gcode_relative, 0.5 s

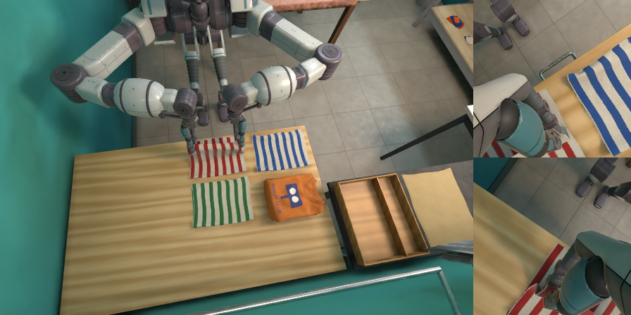R 704 -125 872, 76 0 -65, -65 -1 -76, 0, tips 19 46 154, 31 61 154, 6 61 154. L 709 112 871, 76 0 -65, 65 0 76, 0, tips 21 -48 154, 30 -65 155, 6 -62 155. Base. Camera 1107 -4 1814, -32 8 -94, 16 99 3

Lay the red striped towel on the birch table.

T1 G91 G1 X-28.9 Y-0.2 Z-29.1 A-0.1 B1.0 C0.0 S0.0
T2 G91 G1 X-28.5 Y-0.3 Z-28.8 A0.0 B1.1 C-0.1 S0.0
